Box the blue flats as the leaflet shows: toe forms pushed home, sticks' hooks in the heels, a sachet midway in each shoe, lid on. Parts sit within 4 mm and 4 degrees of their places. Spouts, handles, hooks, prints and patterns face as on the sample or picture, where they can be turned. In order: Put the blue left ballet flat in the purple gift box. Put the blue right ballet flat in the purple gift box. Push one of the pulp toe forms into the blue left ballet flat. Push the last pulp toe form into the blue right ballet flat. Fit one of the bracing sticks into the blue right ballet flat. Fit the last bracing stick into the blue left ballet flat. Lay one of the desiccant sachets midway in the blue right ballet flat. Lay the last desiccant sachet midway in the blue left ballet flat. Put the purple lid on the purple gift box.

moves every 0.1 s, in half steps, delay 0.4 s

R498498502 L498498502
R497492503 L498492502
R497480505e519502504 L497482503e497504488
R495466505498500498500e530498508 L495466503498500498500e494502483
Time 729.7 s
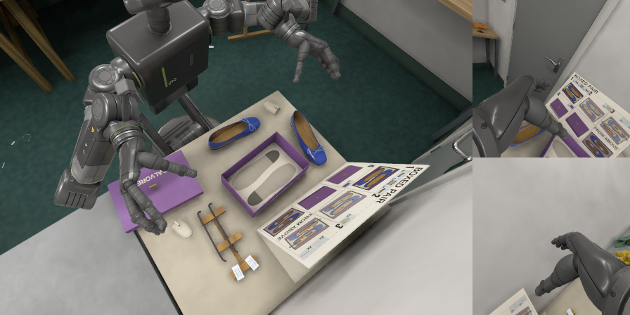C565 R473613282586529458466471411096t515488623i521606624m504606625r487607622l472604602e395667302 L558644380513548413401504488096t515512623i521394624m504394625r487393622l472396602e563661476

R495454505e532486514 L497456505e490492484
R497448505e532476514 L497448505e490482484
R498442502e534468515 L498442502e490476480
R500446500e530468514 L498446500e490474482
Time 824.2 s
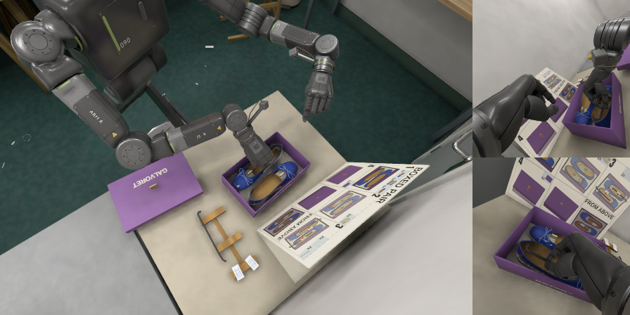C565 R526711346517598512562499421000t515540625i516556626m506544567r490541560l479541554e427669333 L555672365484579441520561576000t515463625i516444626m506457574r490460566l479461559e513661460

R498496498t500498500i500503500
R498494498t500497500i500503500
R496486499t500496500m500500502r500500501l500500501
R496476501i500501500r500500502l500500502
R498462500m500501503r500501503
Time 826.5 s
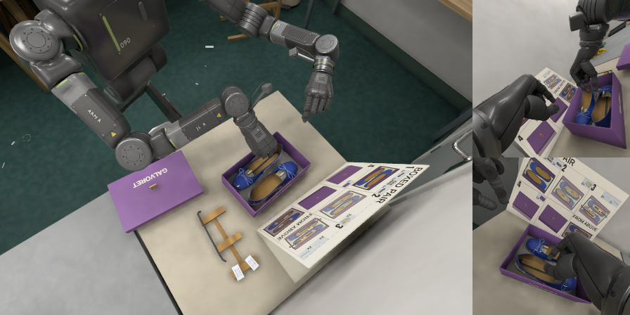C565 R526692346517598512562499421002t515534625i516559626m506543574r490540566l479539559e430663329 L555672365484579441520561576000t522461625i516437627m506457577r490460567l479461560e513661460

Lt493491492i502502502m502492494l495473485
Lt499507505i495524518m500521512r500505503
Lt495522513i491556527m499569514r502543517l503520512
Lt484535513i492579520m501597481r505586499l512561510
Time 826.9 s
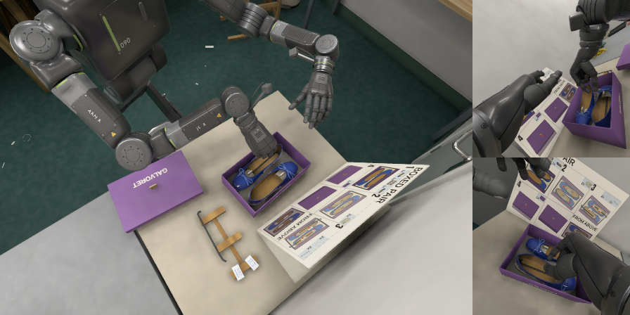C565 R526692346517598512562499421002t515534625i516559626m506543574r490540566l479539559e430663329 L555672365484579441520561576031t566407583i523361602m502361615r484380616l464408604e513661460

Lt471544503i498571506m502578455r506586462l518577482
Lt471537495i501541497m503537454r505554451l514558463
Lt480525495r502516465l509522462
Lt488512495i500504499m500501492l504503481
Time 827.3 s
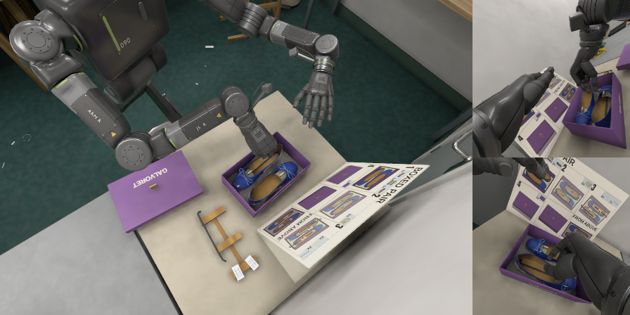C565 R526692346517598512562499421002t515534625i516559626m506543574r490540566l479539559e430663329 L555672365484579441520561576010t557405581i520382618m504378623r483374612l459384592e513661460

Lt494503497m500500497r500501494l501500493
R490498502496498499500 L490500494500502500500t497501498r500500495l500500497
R481496506491496496500 L481506486501506496500t499501498
R464496514482494492500 L465516473505512493500
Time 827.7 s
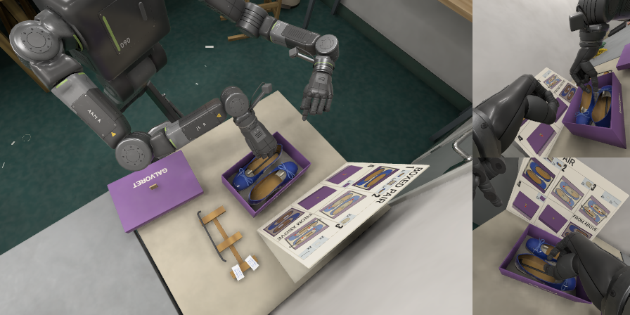C565 R526692346517598512562499421002t515534625i516559626m506543574r490540566l479539559e430663329 L555672365484579441520561576000t530450585i518453624m506456577r490460573l477462567e513661460

R447496520473490487500 L450524460506518489500t498500498
R430496525464486483500 L435532446505524485500
R418494530457482481500e447516473 L423540435506530482500
R415494533457482479500e449512474 L415546430508532480500
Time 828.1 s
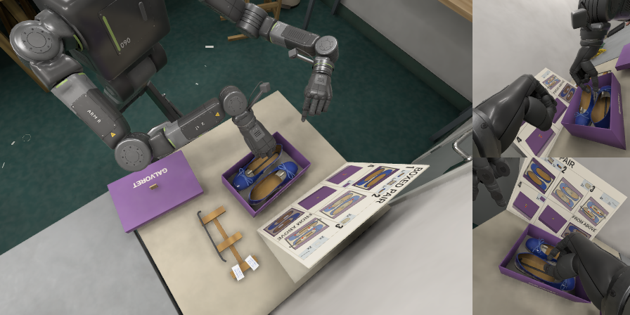C565 R524691347518598510563496422002t515534625i516559626m506543574r490540566l479539559e429663329 L554673364484579441522561576000t523456582i518452625m506456574r490460566l477461560e513662459

R422496529461484480500e455512479 L413548429506534480500
R438498524468488484500e462510486 L415548430504532481500
R458498515477492489500e476506491 L423548435504530481500
R475498509486494493500 L438550450503524483500
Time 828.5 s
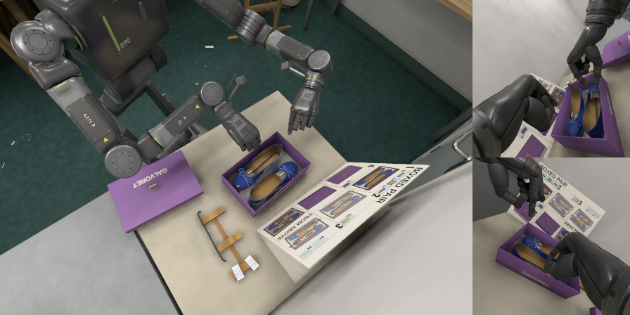C565 R512690351529595488568471432002t515534625i516559626m506543574r490540566l479539559e420667324 L542680354483583447540555574000t521456580i518452625m506456574r490460566l477461560e511662451

R487500505 L458558468502516489500
L481562486
L493566497500502498500
R498498502 L498558502
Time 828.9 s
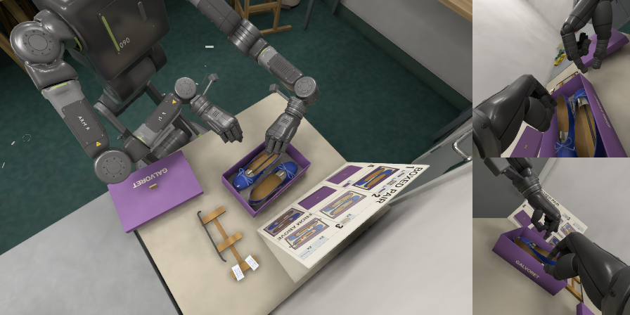C565 R500690355542586471568449448002t515534625i516559626m506543574r490540566l479539559e412669321 L526690340483587454562545564000t521456580i518452625m506456574r490460566l477461560e508662437

L498542502
L498524500
L498512500
hold
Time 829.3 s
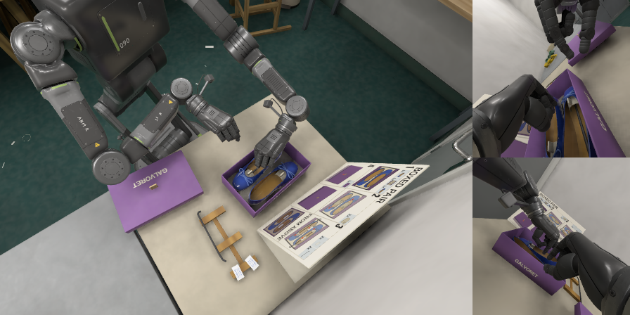C565 R498690355543585469568447450002t515534625i516559626m506543574r490540566l479539559e411669321 L520703335484589456569542559000t521456580i518452625m506456574r490460566l477461560e504662430

hold
hold
hold
hold
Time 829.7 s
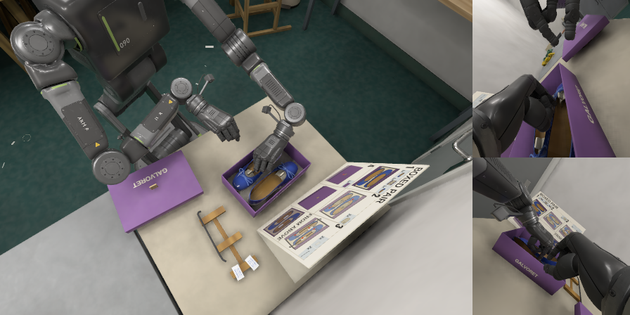C565 R498690355543585469568447450002t515534625i516559626m506543574r490540566l479539559e411670321 L520710335484588456569542559000t521456580i518452625m506456574r490460566l477461560e502663428

R500498502 L500498502
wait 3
L498506502
L497514503
L497520503
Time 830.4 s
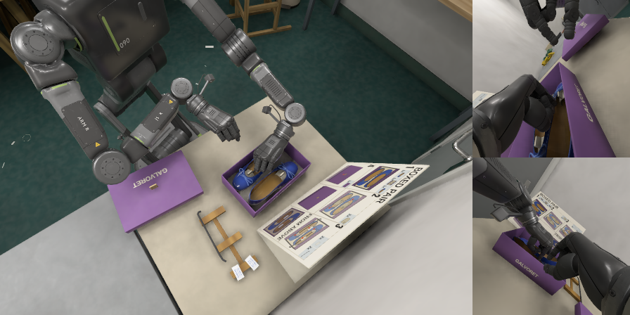C565 R499690355543585469568447450002t515534625i516559626m506543574r490540566l479539559e412670321 L521710335484589456569542559000t521456580i518452625m506456574r490460566l477461560e502663428

L498520500
L498518500
L497514503
L495508505
L493502508
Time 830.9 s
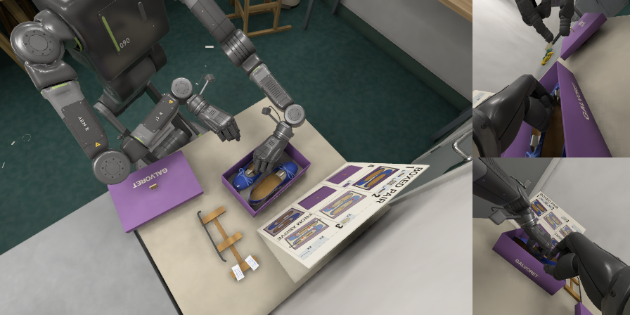C565 R499690355543585469568447450002t515534625i516559626m506543574r490540566l479539559e412670321 L520713336484589456569542559000t521456580i518452625m506456574r490460566l477461560e501663427

L493498508
L495498507
L497498505
L497498503
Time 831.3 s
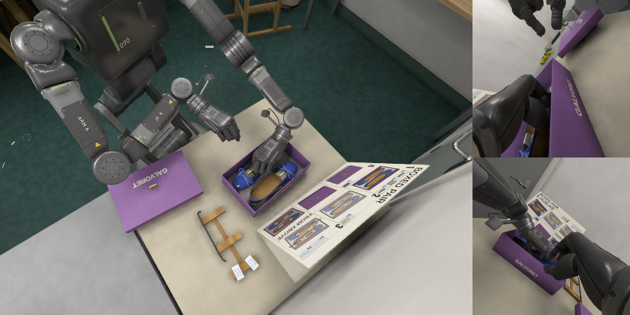C565 R499690355543585469568447450002t515534625i516559626m506543574r490540566l479539559e412670321 L520716336484588456569542559000t521456580i518452625m506456574r490460566l477461560e500662426

hold
hold
hold
L497498503
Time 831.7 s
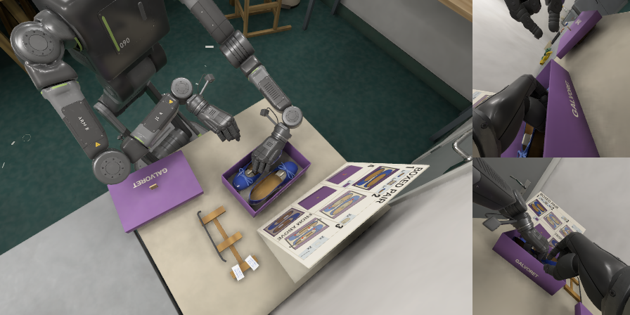C565 R499690355543585469568447450002t515534625i516559626m506543574r490540566l479539559e412670321 L519716337485589456569541559000t521456580i518452625m506456574r490460566l477461560e500664428

L495498505
hold
hold
hold
L500490500
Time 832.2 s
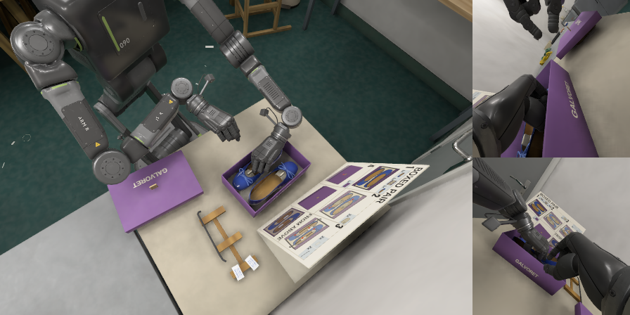C565 R499690355543585469568447450002t515534625i516559626m506543574r490540566l479539559e411670321 L519716337484589456569542559000t521456580i518452625m506456574r490460566l477461560e500665428

L502480500
L502470500
L500464500
L498448500e516494519
L496432501
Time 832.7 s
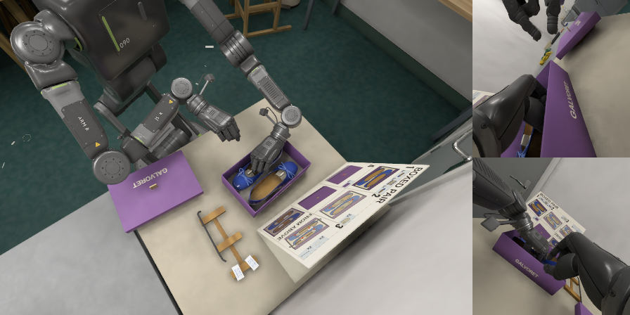C565 R499690355543585469568447450002t515534625i516559626m506543574r490540566l479539559e411670321 L519716337484589456569542559000t521456580i518452625m506456574r490460566l477461560e500665429

L498422502
L498420502
L498436502
L498458500
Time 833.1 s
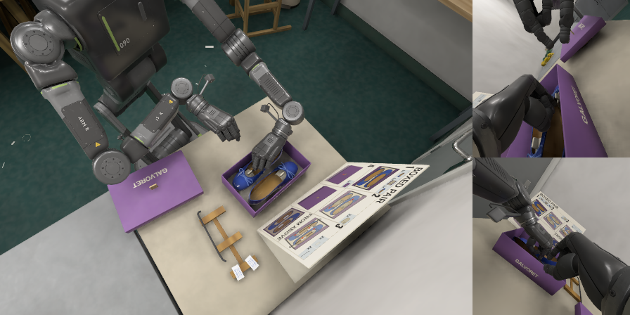C565 R499690355543585469568447450002t515534625i516559626m506543574r490540566l479539559e411670321 L519709337484589456569541559000t521456580i518452625m506456574r490460566l477461560e502665432

L498478500
L500486500
hold
hold
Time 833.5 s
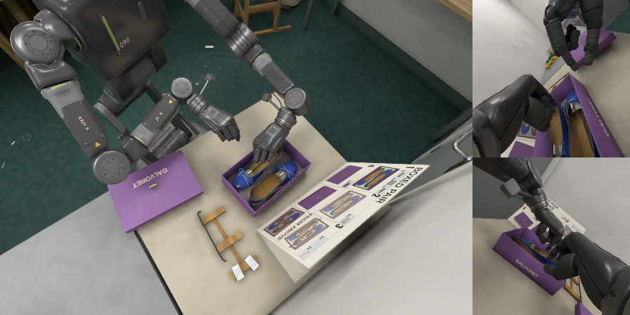C565 R499690355543585469568447450002t515534625i516559626m506543574r490540566l479539559e411669321 L519694337485589456569541559000t521456580i518452625m506456574r490460566l477461560e506663435

hold
hold
hold
L496500501
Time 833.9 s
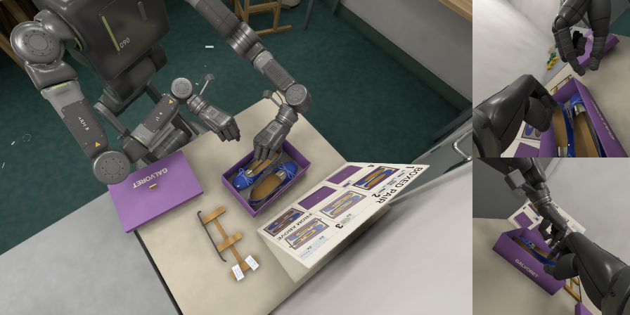C565 R499690355543585469568447450002t515534625i516559626m506543574r490540566l479539559e411669321 L519691337485589456569541559000t521456580i518452625m506456574r490460566l477461560e506662435

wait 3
R496498493502506500500t500498500i499503500
R492498483504514499500
R487498470508524498500
R485498458512532497500
R480498445515542495500
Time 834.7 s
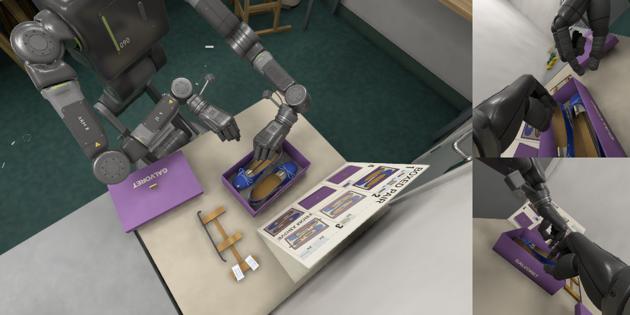C565 R499690355543585469568447450002t515534625i516559626m506543574r490540566l479539559e411669321 L519692337484589456569542559000t521456580i518452625m506456574r490460566l477461560e506662435

R478496435519550494500e498510509
R477498429519554494500e500508508
R476496427519554492500e500508508
R475498430518554490500e498510511
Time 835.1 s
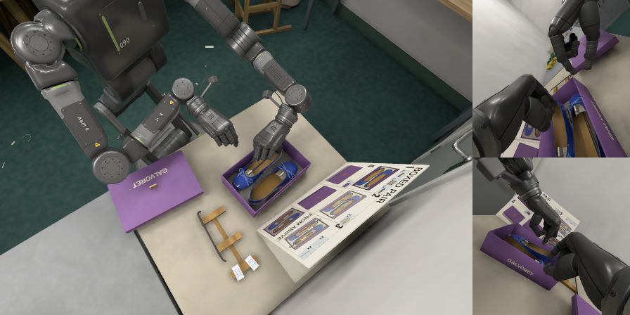C565 R497690350539586467559449438006t515532625i515562626m507543574r490540566l479539559e410671322 L519692337484588456569542559000t521456580i518452625m506456574r490460566l477461560e506662435

R474496428518554488500e497514515
R476494427515554486500e492534541
R474496428515554484500e492550565
R472502428513556485500e498548574
